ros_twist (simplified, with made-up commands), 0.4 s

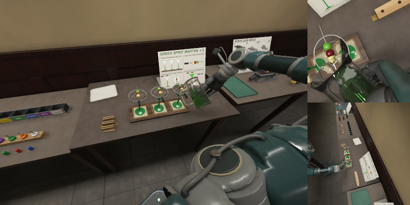R 319 -513 1039, 17 84 -52, 28 -55 -79, 67, tips 15 9 124, 21 91 125, 4 92 126, -13 92 121, -27 88 109. Base. Head -38 46. Camera 115 -57 1419, 55 -42 -72, -61 -79 0

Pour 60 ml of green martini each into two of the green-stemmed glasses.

twist: {linear: {x: 0.002, y: 0.001, z: -0.005}, angular: {x: 0.00, y: 0.03, z: 0.02}}
gripper: {position: 0.053}
thumb: {thumb_x: 0.000, thumb_y: 0.000, thumb_z: 0.000}
index: {index_x: 0.000, index_y: 0.000, index_z: 0.000}
middle: {middle_x: 0.000, middle_y: 0.000, middle_z: 0.000}
ring: {ring_x: 0.000, ring_y: 0.000, ring_z: 0.000}
little: {little_x: 0.000, little_y: 0.000, little_z: 0.000}
cmd_vel: {linear: {x: 0.000, y: 0.000}, angular: {z: 0.000}}
head: {pan: 0.00, tilt: 0.00}
